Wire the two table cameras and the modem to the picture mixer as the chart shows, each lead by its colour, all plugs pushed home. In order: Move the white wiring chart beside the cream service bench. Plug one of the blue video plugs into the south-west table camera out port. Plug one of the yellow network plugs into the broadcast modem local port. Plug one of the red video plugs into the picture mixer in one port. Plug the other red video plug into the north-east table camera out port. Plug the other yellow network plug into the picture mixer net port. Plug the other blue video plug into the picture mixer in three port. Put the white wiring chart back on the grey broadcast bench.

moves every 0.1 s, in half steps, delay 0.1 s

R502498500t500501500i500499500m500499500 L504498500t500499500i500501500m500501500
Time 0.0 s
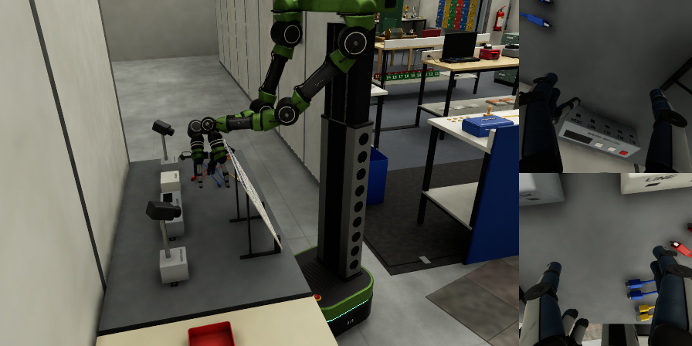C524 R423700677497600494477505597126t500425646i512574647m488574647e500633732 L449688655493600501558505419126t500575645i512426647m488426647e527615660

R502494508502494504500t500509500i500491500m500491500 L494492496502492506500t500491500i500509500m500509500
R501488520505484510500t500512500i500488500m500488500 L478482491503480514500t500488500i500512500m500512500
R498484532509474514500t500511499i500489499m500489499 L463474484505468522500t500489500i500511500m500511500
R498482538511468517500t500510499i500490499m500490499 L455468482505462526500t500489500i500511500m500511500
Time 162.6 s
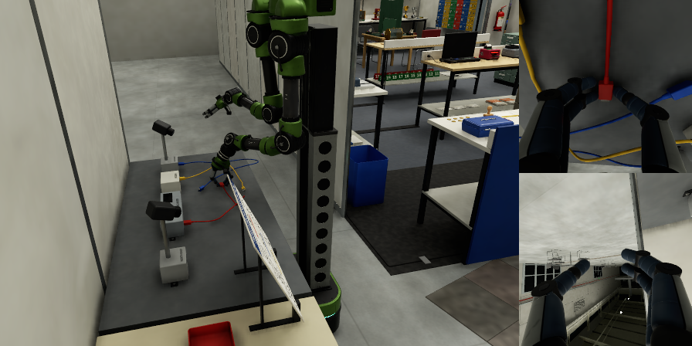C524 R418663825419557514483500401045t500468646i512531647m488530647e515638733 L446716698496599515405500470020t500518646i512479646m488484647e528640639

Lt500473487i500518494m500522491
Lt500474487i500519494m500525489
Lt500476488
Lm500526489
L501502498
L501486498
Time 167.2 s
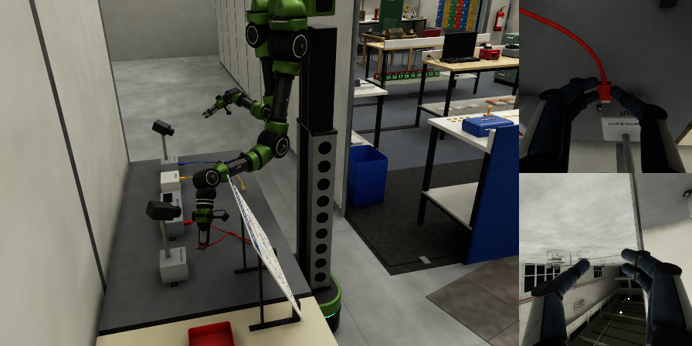C524 R417663824419557514483501401045t500468646i512531647m488530647e515638733 L445704543485599504507505400014t500515645i512482645m488485647e509636621

L501528462
hold
L501504496t500479490i500515494m500524488
Lt500484494i500511496m500520491
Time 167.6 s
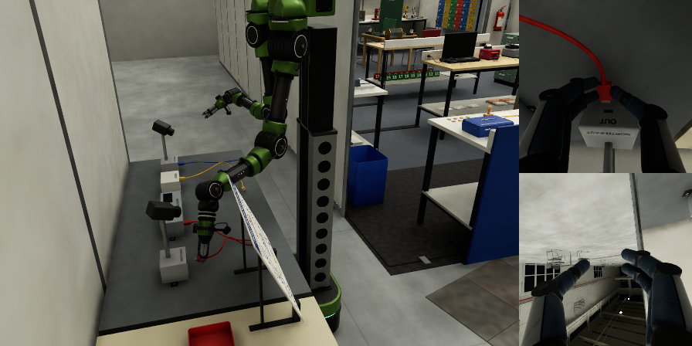C524 R417663824419557514483501401045t500468646i512531647m488530647e515638733 L445707538482598503508505400014t500515645i512482645m488485647e508635618

hold
hold
hold
hold
hold
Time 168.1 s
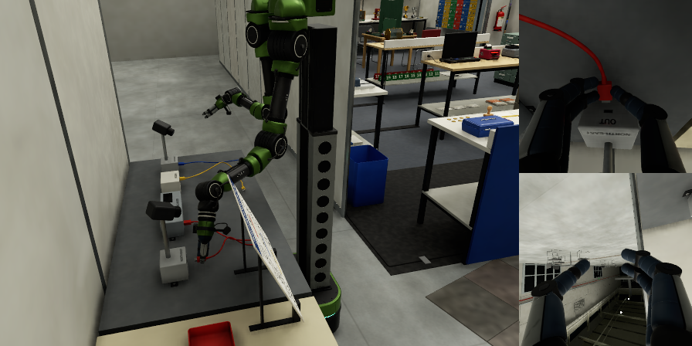C524 R417663824419557514483501401045t500468646i512531647m488530647e515638733 L444708538482598503508505400015t500516645i512482645m488485647e508635618

L501498504
hold
hold
hold
hold
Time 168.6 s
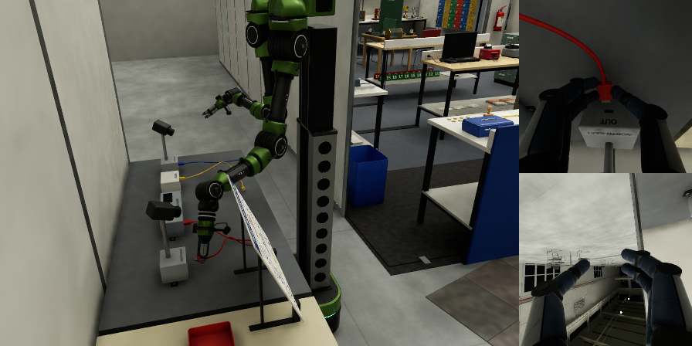C524 R417663824419557514483501401045t500468646i512531647m488530647e515638733 L444708538482598503508505400015t500516645i512482645m488485647e508635619

hold
L498498499
L493498496500502500500
L488498493
L486500494499502498500
L486500494499502498500
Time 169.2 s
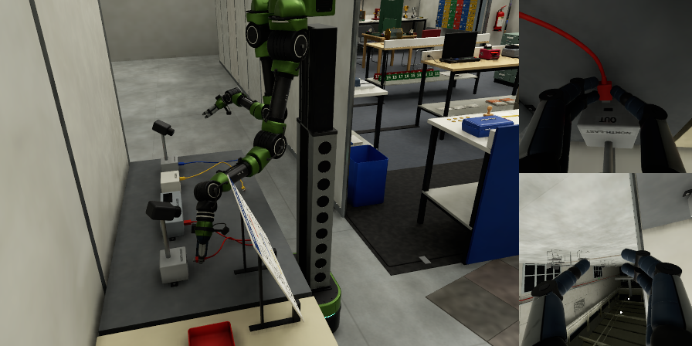C524 R417663824419557514483501401045t500468646i512531647m488530647e515638733 L442708537482598503507505400015t500516645i512482645m488485647e507635617

L486500494
L486498494500504500500
L486498496
L489498497
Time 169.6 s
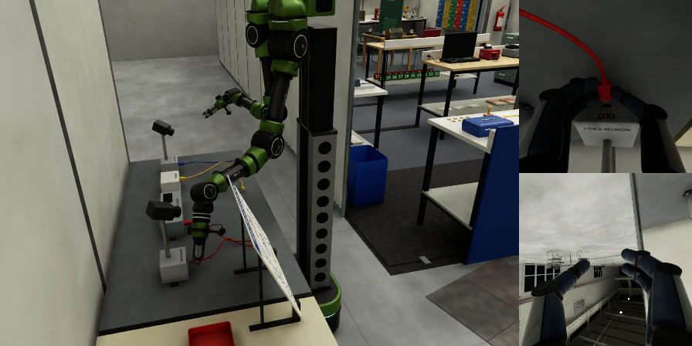C524 R417663824419557514483501401045t500468646i512531647m488530647e515638733 L440708536483598503506505400015t500516645i512482645m488485647e504634615

L489498497
L489498497500500500500
L491498499
L491498499
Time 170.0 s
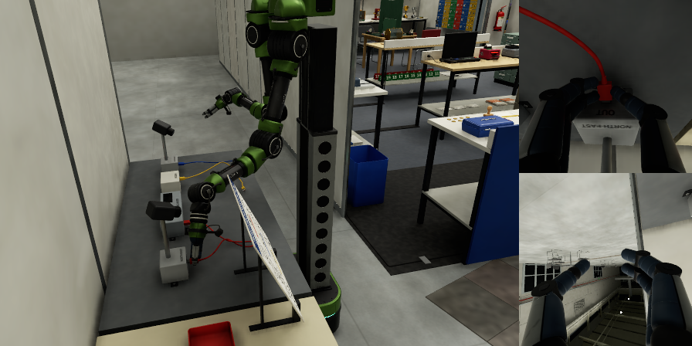C524 R417663824419557514483501401045t500468646i512531647m488530647e515638733 L438708536483598504506505400015t500516645i512482645m488485647e503633614

L491498499t500482492i500512495
L489498499500500500500t500479491i500514495m500522490
L487498498t500477489i500516493m500524488
Lt500476488i500517493m500525487
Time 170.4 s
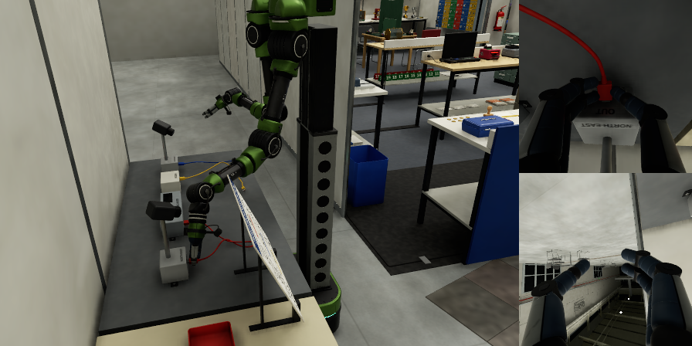C524 R418662824419557514483500401045t500468646i512531647m488530647e515638733 L437708535483599504506505400015t500515645i512482645m488485647e502632613

hold
Lm500525488
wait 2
L487498498
L480498496
L475498495
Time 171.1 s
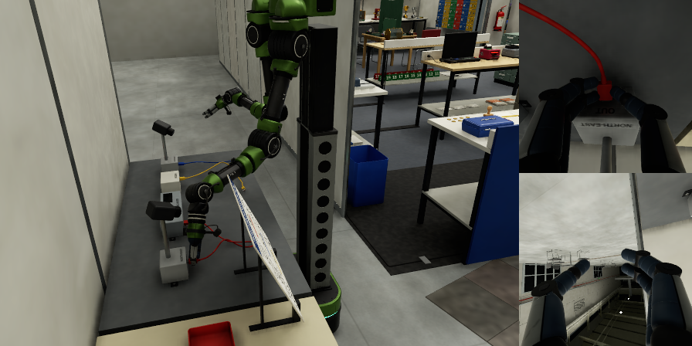C524 R418662824419557514483500401045t500468646i512531647m488530647e515638733 L437708535484599504506505400014t500515645i512482645m488485647e501632612

L474498496
L478498496
Lt500474486m500523490
hold
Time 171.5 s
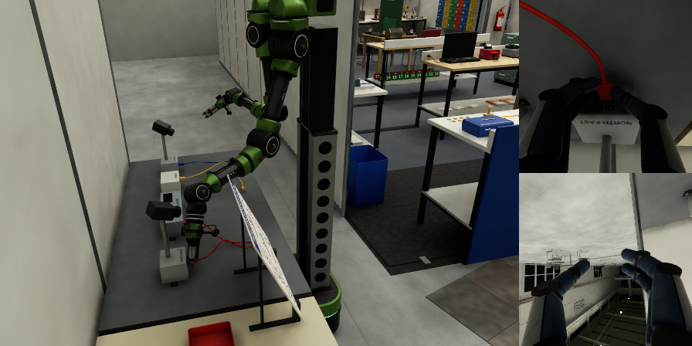C524 R418662824419557514483500401045t500468646i512531647m488530647e515638733 L436708535484599504506505400014t500515645i512482645m488485647e500631611

L485500498
L489498499
L494498502
L501498502
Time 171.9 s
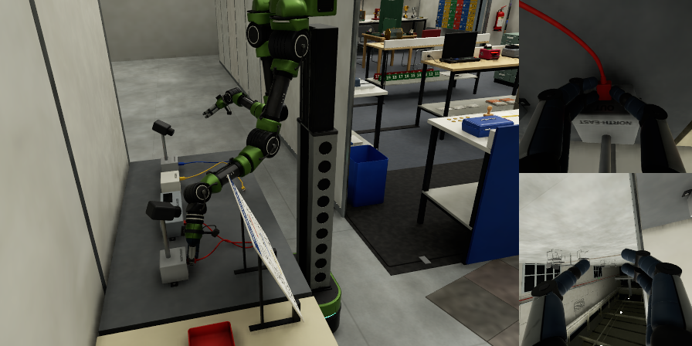C524 R418662824419557514483500401045t500468646i512531647m488530647e515638733 L436708535484599504506505400014t500514644i512481645m488484647e500631612

L506500505
L506500505
hold
hold
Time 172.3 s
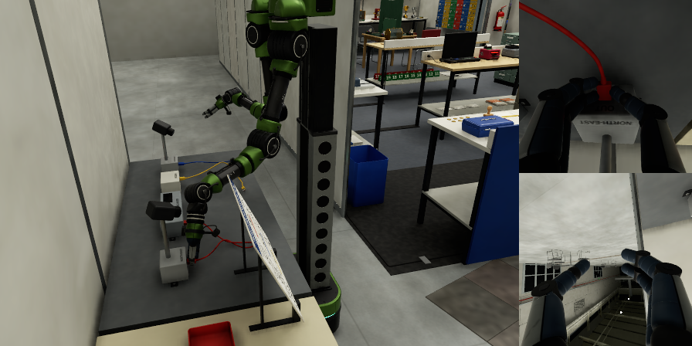C524 R417663824419557514483501401045t500468646i512531647m488530647e515638733 L436708535483599504506505400014t500514644i512482645m488484647e501632613

hold
Lt500481491i500513496m500518493
Lt500493498i500505499m500506498
Lt500501500i500499500m500499500
Lt500502500i500498500m500498500
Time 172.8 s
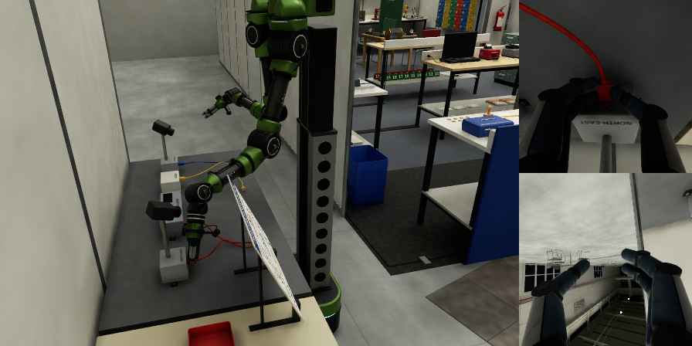C524 R417663824419557514483501401045t500468646i512531647m488530647e515638733 L436708535483598504506505400016t500515645i512481645m488484647e501632613

Lt500502500i500497500m500497500
Lt500502500i500497500m500497500
Li500499500
Lt500501499i500502500
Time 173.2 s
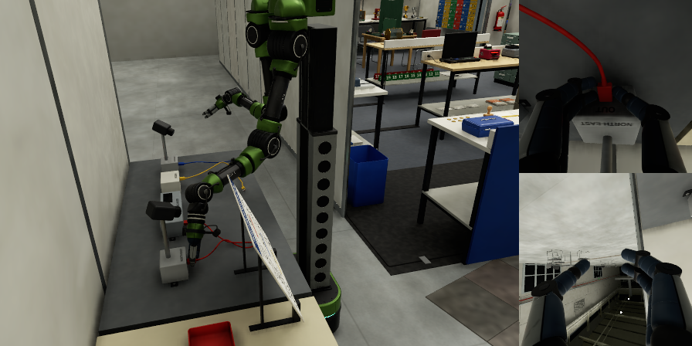C524 R417663824419557514483501401045t500468646i512531647m488530647e515638733 L436708535483598504506505400022t500519645i512478645m488480647e502632613

Li500503500
Lt500503500i500501500m500498499
Lt500503501i500499501
Lt500503501
Lm500499500
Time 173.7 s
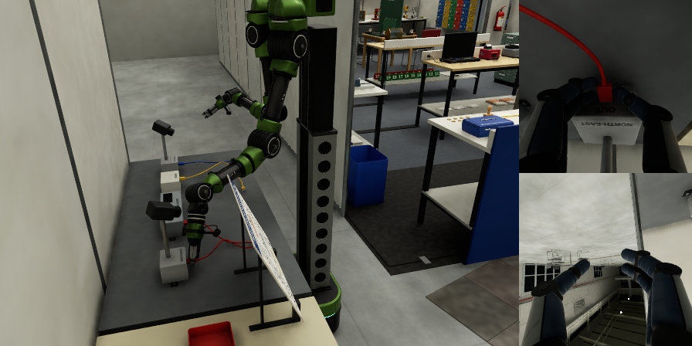C524 R417663824419557514483501401045t500468646i512531647m488530647e515638733 L436708535483598504506505400027t500522645i512479646m488478646e502632613

L500496500
Li500499500
L502490501
L505484503
L507476502
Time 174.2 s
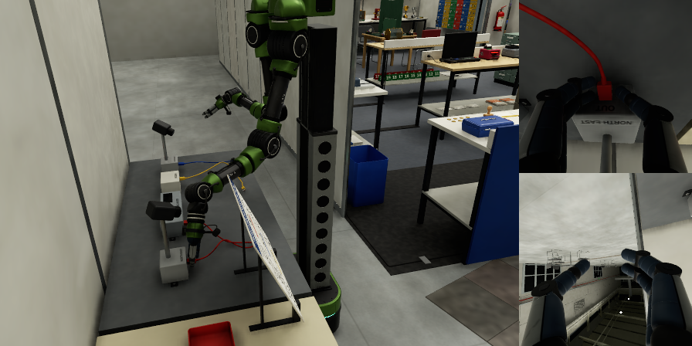C524 R417663824419557514483501401045t500468646i512531647m488530647e515638733 L436707535483598504506505400027t500522645i512478646m488478646e502632613

L511468503
L518456505
L523450506
L520458504
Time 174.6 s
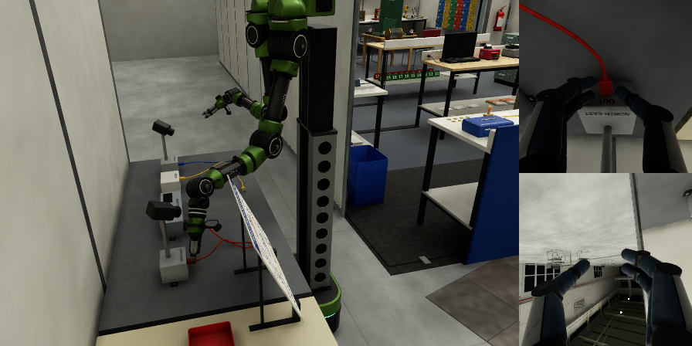C524 R417663824419557514483501401045t500468646i512531647m488530647e515638733 L439701536483598504506505400027t500522645i512478646m488478646e504634615

hold
hold
hold
hold
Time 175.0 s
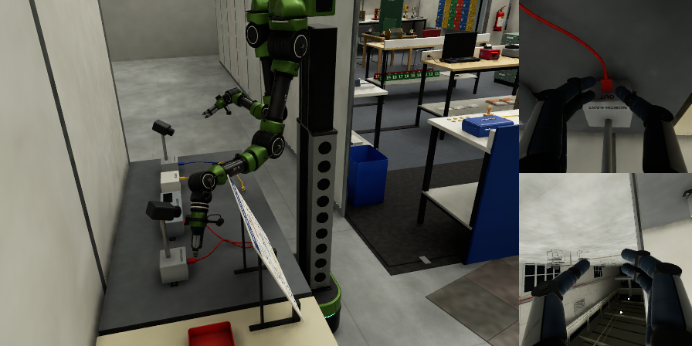C524 R417663824419557514483501401045t500468646i512531647m488530647e515638733 L440698536483598504506505400027t500522645i512478646m488478646e505634616

R494490508502500499500 L504458484495496497500t500505500i500496500m500495500
R486478515504502499500 L506418465491490497500t500509500i500492500m500492500
R479470521505502496500 L509386447484486496500
R476466524507504496500 L511380440482482497500t500504500
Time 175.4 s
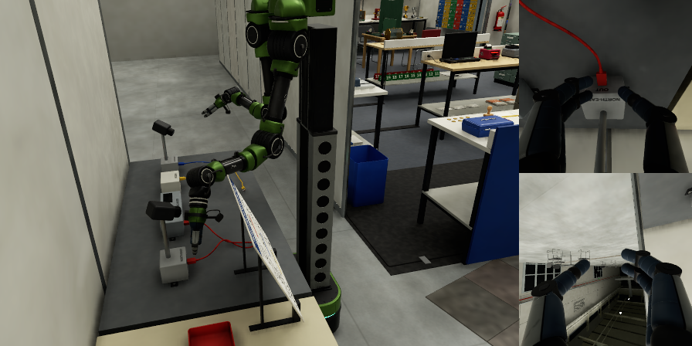C524 R415660826420557516483502402045t500468646i512531647m488530647e513638735 L441688531484599499510500400041t500530645i512472646m488472647e504634615

R476466524507504496500 L513380433480480496500
R475464522507504496500 L514384429480478496500
R479464521507504496500 L518388423478476496500
R479462519510506497500 L522390420476474497500
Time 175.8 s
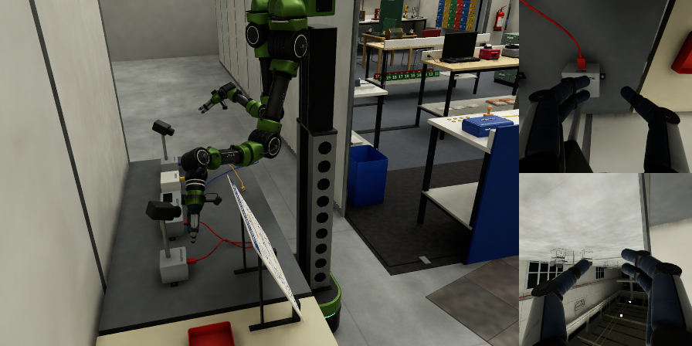C524 R411654830422559520481507402045t500468646i512531647m488530647e510639740 L443669519487598486521489403043t500531645i512470646m488470647e501631610

R481464518510506497500 L528390420473474500500
R481462518509506495500 L533392423471472501500
R482460518509504495500 L542392431468470504500
R484458517509504495500 L551390441466470506500
